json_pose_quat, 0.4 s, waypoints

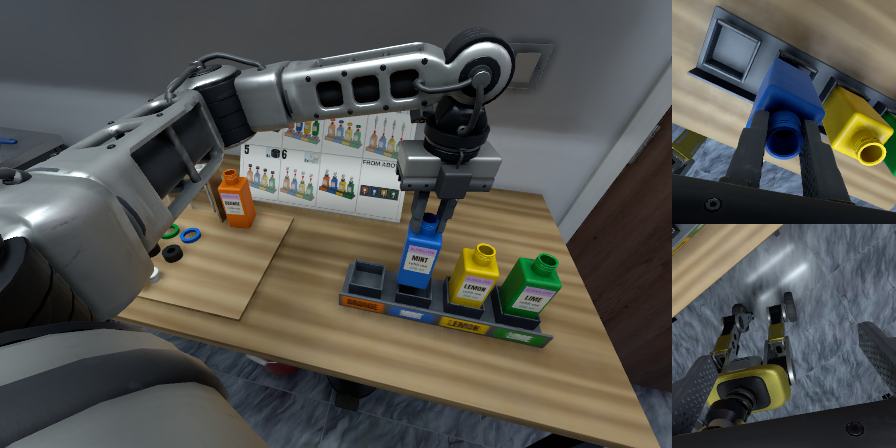R 310 -212 444, 0 0 -100, 0 -100 0, 110. L 444 134 182, 0 1 -100, 60 -80 -1, 25. Base. Head 37 42. Camera 107 50 469, 59 45 -67, 60 -80 0
{"right": {"position": [0.310, -0.212, 0.444], "rotation": [0.000, -1.000, 0.000, 0.000], "gripper": 0.110}, "left": {"position": [0.444, 0.134, 0.182], "rotation": [0.005, -0.948, -0.317, 0.001], "gripper": 0.025}, "base": [0.000, 0.000, 0.000], "head": [0.645, 0.735]}

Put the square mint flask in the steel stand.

{"left": {"position": [0.446, 0.127, 0.181], "rotation": [0.002, -0.948, -0.318, -0.002], "gripper": 0.014}, "head": [0.643, 0.733]}
